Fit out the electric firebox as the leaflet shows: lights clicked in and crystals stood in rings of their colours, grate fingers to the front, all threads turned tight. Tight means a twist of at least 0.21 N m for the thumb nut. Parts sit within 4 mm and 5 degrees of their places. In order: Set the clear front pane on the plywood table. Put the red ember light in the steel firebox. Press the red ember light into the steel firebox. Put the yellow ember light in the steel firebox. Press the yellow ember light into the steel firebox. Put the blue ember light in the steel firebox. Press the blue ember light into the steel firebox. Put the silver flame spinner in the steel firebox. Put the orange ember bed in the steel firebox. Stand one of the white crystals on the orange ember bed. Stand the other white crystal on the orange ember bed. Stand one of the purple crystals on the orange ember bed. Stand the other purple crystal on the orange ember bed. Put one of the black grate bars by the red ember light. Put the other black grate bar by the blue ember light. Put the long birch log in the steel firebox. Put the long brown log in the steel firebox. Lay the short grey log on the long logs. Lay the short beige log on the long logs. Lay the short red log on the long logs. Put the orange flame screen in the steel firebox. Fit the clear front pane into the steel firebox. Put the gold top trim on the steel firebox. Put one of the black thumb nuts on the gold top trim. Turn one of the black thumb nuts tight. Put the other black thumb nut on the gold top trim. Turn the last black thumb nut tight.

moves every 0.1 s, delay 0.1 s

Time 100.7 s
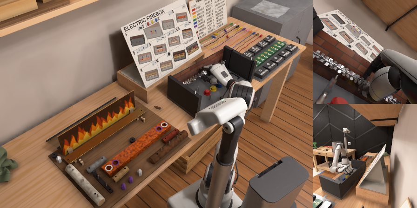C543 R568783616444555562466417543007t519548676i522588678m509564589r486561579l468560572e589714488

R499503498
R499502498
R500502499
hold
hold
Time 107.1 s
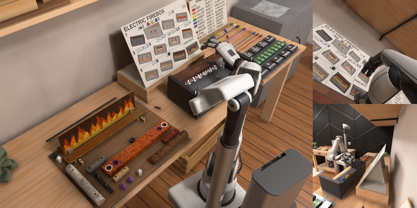C543 R572744613444555562466416543065t522523677i533610678m509610678r486557594l470555585e587686480

B516461500
B519454500
B519453500
B516461500
B511473500
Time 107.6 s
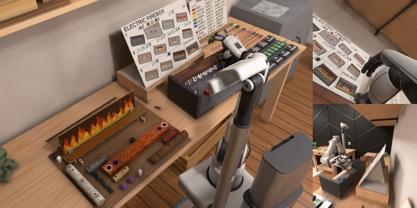C543 R585745633444555562466417543065t522523677i533610678m509610678r486557594l470555585e599686498

B505488500
hold
hold
hold
hold
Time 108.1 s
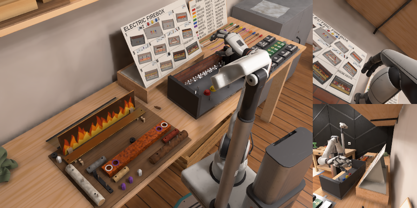C543 R588744637444555562466417543065t522523677i533610678m509610678r486557594l470555585e604686504

hold
hold
R494485495498500498500
R488472491496500496500
R476471483492500492500
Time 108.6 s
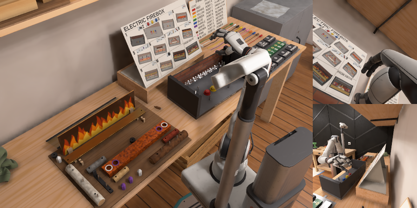C543 R586740636445557561465418545065t522523677i533610678m509610678r486557594l470555585e603685503

R466482477488500489500
R462490475487500488500
R461496474487500488500
R461500474487500488500
R460501474487500487500
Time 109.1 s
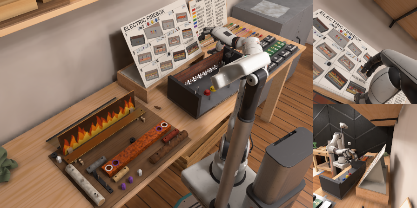C543 R569736623459579545450439562066t522523677i533610678m509610678r486557594l470555585e591674485

R460503473487500487500
R459504470487500489500
R457504467489499490500
R459505465490499491500
R461505463492499493500
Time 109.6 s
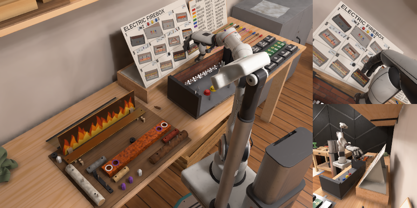C543 R545740604480595524439468573066t522523677i533610678m509610678r486557594l470555585e583669467

R461506461493499494500
R463506461495499496500
R465506460496499497500
R467506458
R468506458499499500500
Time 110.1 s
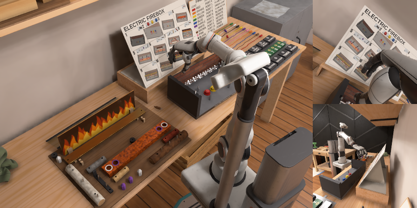C543 R527743584487598516437479575066t522523677i533610678m509610678r486557594l470555585e583668455

R468507456
R468507456499498500500
R469507457
R469508456
R470507455498499500500
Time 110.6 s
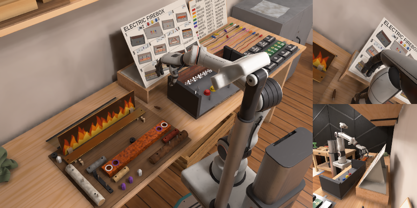C543 R510748560488598516436480574066t522523677i533610678m509610678r486557594l470555585e589669441

R470506455498498500500
R472507454497498500500
R474507454497498499500
R474507452496498499500
R475507452496498498500
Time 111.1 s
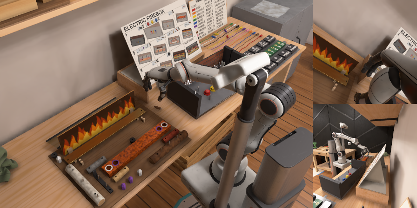C543 R495752535489598514433482572066t522523677i533610678m509610678r486557594l470555585e600671437

R477507453496498498500
R478506452495498498500
R479507451495498497500
R480509451495498497500
R481512452494498497500
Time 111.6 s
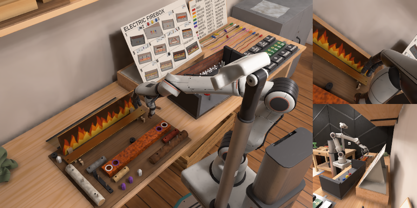C543 R483756508494599508430490571066t522523677i533610678m509610678r486557594l470555585e607672443

R481517454494498496500
R482525458495498496500
R484532462495498497500
R490537473
R494541482497499499500
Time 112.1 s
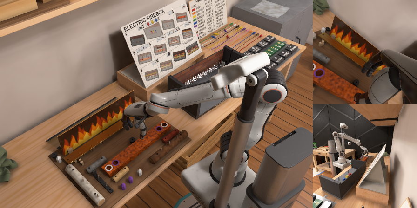C543 R474768485500600502428498569066t522523677i533610678m509610678r486557594l470555585e599669452

R498537491
R499528497
R501515500
R502505501
hold
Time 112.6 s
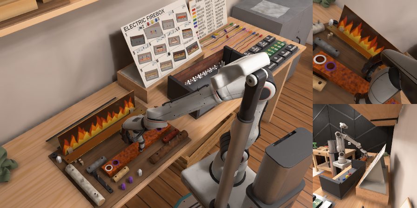C543 R473783481501600500427500569066t522523677i533610678m509610678r486557594l470555585e589668454

hold
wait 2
R501500502
R501501503
hold
hold
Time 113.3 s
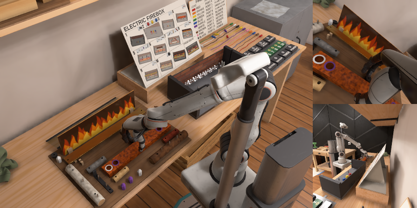C543 R473783482500600500427500569066t522523677i533610678m509610678r486557594l470555585e590668454

hold
R501506500
R502513500
R502515500
R501511500499501501500
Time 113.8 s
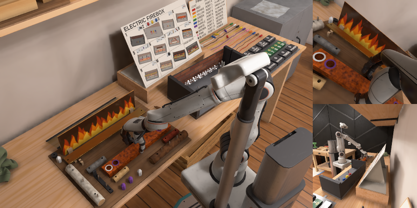C543 R473787482501600500427501569066t522523677i533610678m509610678r486557594l470555585e588668454

R501510500
R501509501500500500500
R501505501
hold
R501499500
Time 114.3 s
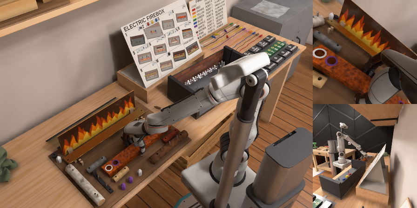C543 R473792482500600499428501569066t522523677i533610678m509610678r486557594l470555585e584668454

hold
Rt500504500i500496500m500497500
Rt500506500i500494500m500495500
Rt500506500i500494500
Rt499505500i500494500m500495500
Rt499500500i500499500m500499500
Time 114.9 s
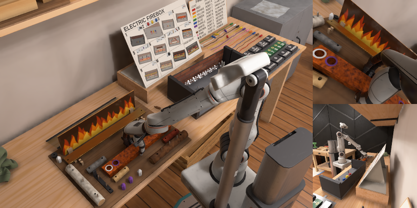C543 R473792482500600499428501569055t521528677i533604679m509605678r486557594l470555585e584668454

Rt501513497i500493498m500494498r500500498l500500498
Rt502528494i499487497m500489497r500500496l501500496
Rt503538489i498481495m500483494r500500496l501501496
R500498500r500500496l501501496
R500492500t503537490i498480496m499482495r500500496l501501496
R501484501r500500496
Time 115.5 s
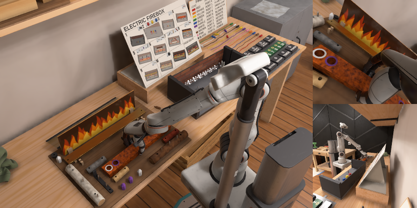C543 R473792481500600499428501569052t522531676i534603678m509604677r486557589l470556580e584668454

R501476501r500501496l500501497
R501469501t503537489r500501496l500501497
R502458503
R503449506i498480495r499501496l500501497
R506447512
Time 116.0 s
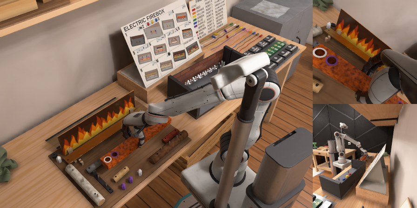C543 R473775483500600499428500569052t522531677i534603678m508604678r486558583l470557575e593669453

R509449519
R514457528500501499500m500482494r500502498l500501499
R517464537
R521474545
R523483548501501500500
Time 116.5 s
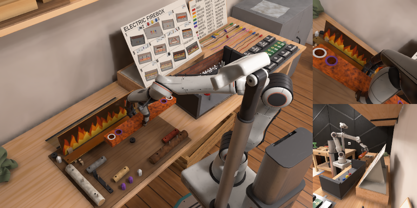C543 R480752497500600499428501570052t522530677i534603678m509604678r486560580l469559572e604671448

R524490548
R525493548501502500500
R528494549
R530493548
R532493546502501499500
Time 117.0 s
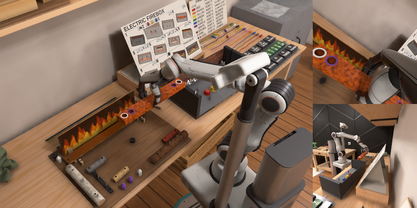C543 R493747523499600498430501571052t522530677i534603678m509604678r486560580l469559572e601671441

R534494544502502499500
R535494542
R537493542501502499500
R537494540
R538494539
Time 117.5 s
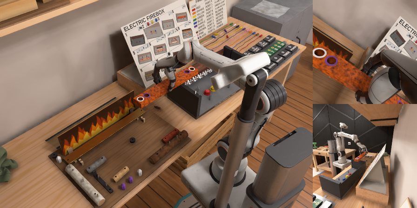C543 R512744547499600498431501573052t522530677i534603678m509604678r486560580l469559572e593670439

R540493538501501499500
R542493537501502499500
R543493536
R543494534
R544494532501501499500
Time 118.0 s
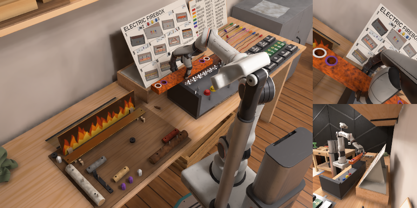C543 R533741567499600499432500574052t522530677i534603678m509604678r486560580l469559572e585668446

R546493530501502499500t504537489r499501499
R547493527
R549494526
R549498525500502498500
R548503522
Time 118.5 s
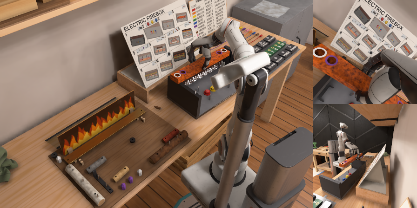C543 R559738583499600499434500575052t522530677i534603678m509603678r485561579l469559572e583668458

R543516519
R539529516501501499500
R527541512
R517548507
R508550503
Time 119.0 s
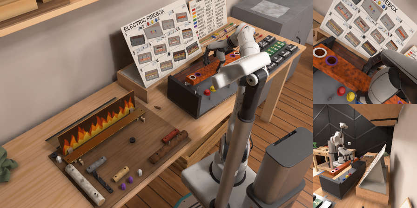C543 R579753593499600499435500576052t522530677i534603678m509603678r485561579l469559572e586670471

R503548500
R500538498
R499529498
R499523499
R499520498500500500500
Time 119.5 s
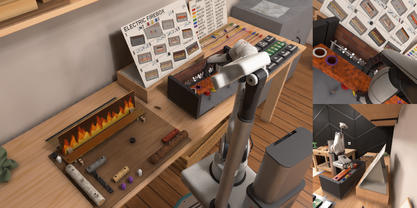C543 R581775594500600499435501576052t522530677i534603678m509603678r485561579l469559572e588671478

R499511498
hold
hold
hold
hold
hold
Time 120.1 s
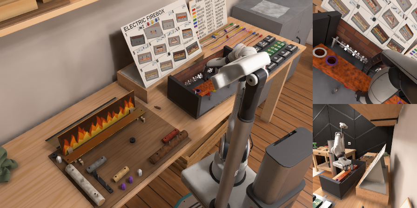C543 R581779593500600499435501576052t522530677i534603678m509603678r485561579l469559572e588672480

R499498498
hold
hold
hold
R500499499501500499500
R500502499
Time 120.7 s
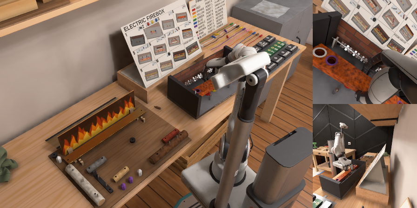C543 R580779593500600499435501576052t522530677i534603678m509603678r485561579l469559572e588672480

R499503499501501499500
R499504499502501499500
R499503499502500499500
R499503499
R499503499501500499500
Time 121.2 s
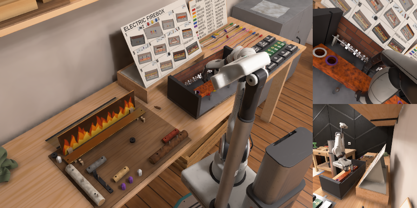C543 R580782593501600501436500577052t522530677i534603678m509603678r485561579l469559572e587672479

R500503499
R500502499
R500503499
R500503499
R500503499
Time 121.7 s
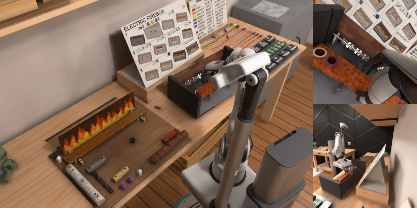C543 R580784593502600502436500577052t522530677i534603678m509603678r485561579l469559572e587672480

R500503499
R500503499
R500503500
R500503500
R500503499
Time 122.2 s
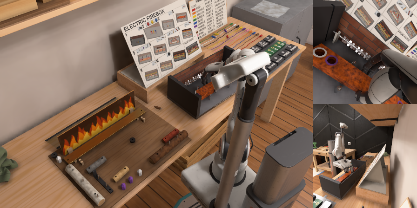C543 R580787593502600502436500577052t522530677i534603678m509603678r485561579l469559572e588672481

R500503499
R500502499
R500501499
R500501499
R500502499
R500503499
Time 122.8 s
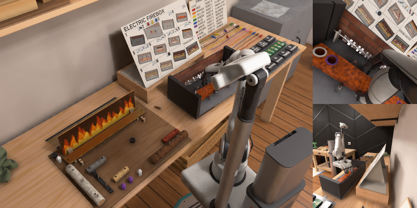C543 R580788593502600502436500577052t522530676i534603678m509603678r485561579l469559572e588673482

R500498499
hold
hold
hold
hold
hold
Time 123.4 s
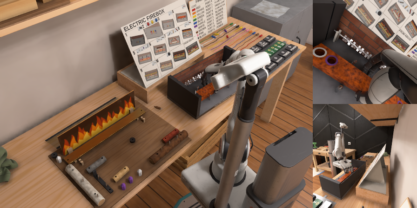C543 R580788593502600502436500577052t522530676i534603678m509603678r485561579l469559572e588673482

R500501500
R500503500
hold
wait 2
R500500500t502519496i499490498m499490497
Rt500499500i500499500m500499500
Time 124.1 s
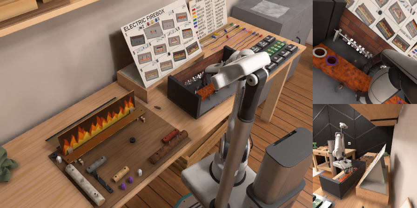C543 R580789593502600501436500577052t522530676i534603678m509603678r485561579l469559572e588673483

Ri500501500m500501500
Rt500499500i500502500m500502500
Rt500499500i500502500m500502500
R500500499t500498500i500503500m500503500
Rt500493500i500507500m500507500r500500504l501498503
Rt499494500i500505500m500505500r500498505l501496505
Rt499496500r500497510l501497508
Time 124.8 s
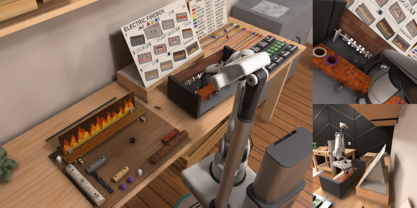C543 R580789593502600502436500577065t522523677i534610678m509610678r485560581l469558574e588673483

Rt499500500l501499506
R500496499r500500505l501500504
R501490498r500500503l501500502
R501483498r500500503l500500503
R500478499r500500503
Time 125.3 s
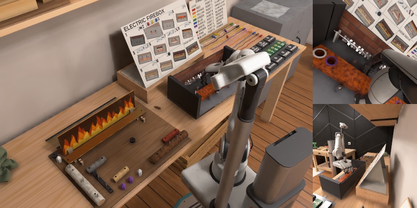C543 R580787593502600502436500577068t521522677i534611678m509611678r486558591l470556582e588672482

R500476500499500500500r500500502l501500502
R500474499l501500501
R500480499r500499501
hold
hold
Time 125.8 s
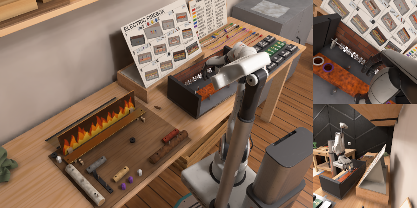C543 R580775593502600502436500577068t521522677i534611678m509611678r486557594l470556584e587671477

hold
R500499499
Rt500499500i499502500m500498499
Rt500491501i497511502m499484493
Rt500478502i494525502m498463472
Rt500469500i491527500m499456445
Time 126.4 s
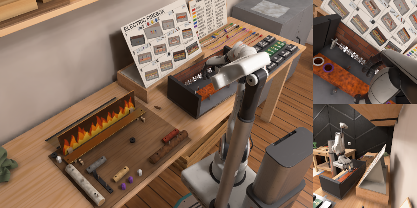C543 R580775593502600501436501577072t521517677i532618680m508601673r486557594l470556584e587671477

Rt501475498i492521497m501470440
Rt501484497i494513496m502488460
Rt500493498m501497487
Rm500500495
hold
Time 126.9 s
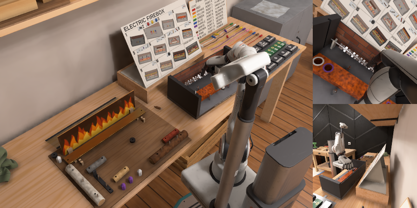C543 R580775593502600501436500577098t522485675i522648676m509561609r486557594l470556584e587671477

hold
Rm500500499
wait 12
R499483499t500504501i499489502
R497466499t500509501i499484502
R491455497501499500500t500512501i500484501
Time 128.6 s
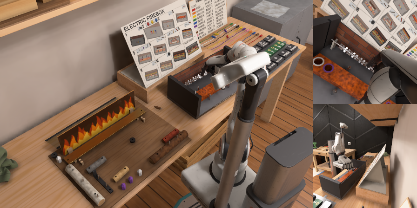C543 R580773593502600501436501577097t521485676i522646677m509562606r486557594l470556584e587671476

R482453495501498499500t500513500i500488500
R470457491501497498500t500512500i500489500
R460467488501497498500t500512500i500488500
R453480486501496498500t500513500i500488500
R449490485502495498500t500512500i500489500
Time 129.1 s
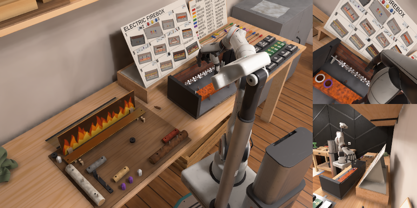C543 R568751589504600504433500574066t522505677i521622678m509562606r486557594l470556584e584669465

R449498484502495498500t500511500i500488500
R448501482503494498500t500510500i500488500
R450503479503494499500t500510500i500488500
R452503476502495499500t500510500i500495500
R454503472502495499500t500510500i500495500
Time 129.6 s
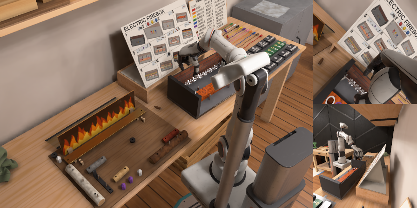C543 R540749580509599509426501567039t522522677i522603678m509562606r486557594l470556584e582668456

R455503468503494499500t500499500
R458503464503494499500t500507499i501488498m500500498r500500498l500500499
R461504461503494499500t500501500i500499500m500500499r500501500l501500500
R465504459503494499500t500505500i499501500m500500501r500500501
R467503456502495499500t500503500i499500500m500500501r500500501
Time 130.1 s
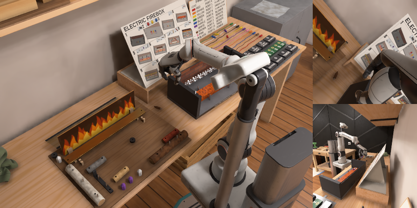C543 R516751563512598516420501559025t522532676i522594677m509562604r486557593l470556584e586668448

R468503455502495499500t501514498i501486497m500500497r500500497l500500497
R468504454502494499500t500502500i500499500m500500499r500500499l499500500
R471504454502494499500t499498501i499506501m500500501l500500501
R473503453501495499500t499494501r500500502
R475503451501495499500
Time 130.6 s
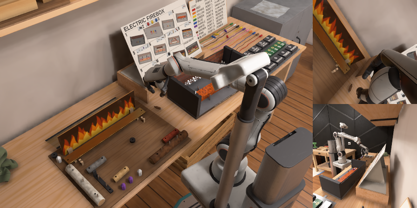C543 R499753538514596523414500551020t522537676i522594678m509562604r486557593l469556584e595670443

R478503450502495499500i500501500
R481503450501495499500
R483504448501495499500
R487504449501495499500
R489504446501495499500
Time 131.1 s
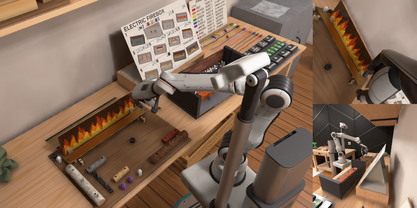C543 R487755511514594530410500543024t521535676i522598678m509562605r486557594l470556585e604671446

R491503445501495499500
R494503446500496499500
R496504446500496498500
R496504446501496498500
R496507446501496498500
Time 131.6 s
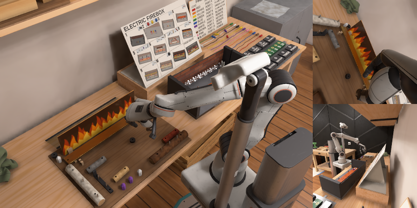C543 R482756481513593536406499535024t521535676i522598678m509562605r486557594l470556585e607671455

R496511447500496498500
R496519450500497498500
R496526456500497498500
R498535466
R499540478499498499500
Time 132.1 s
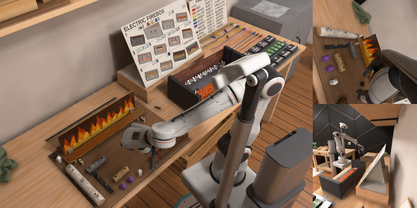C543 R480764453511591541404499528024t521535676i522598678m509562605r486557594l470556585e595669459

R500538489
R501528497
R502516501
hold
R501500501
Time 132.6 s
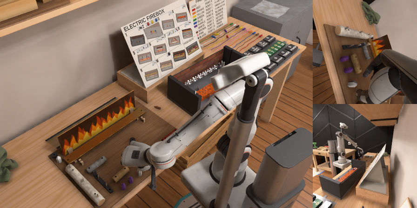C543 R479781447512591541404500527024t521535676i522598678m509562605r486557594l470556585e585668455

hold
hold
hold
R501500502
hold
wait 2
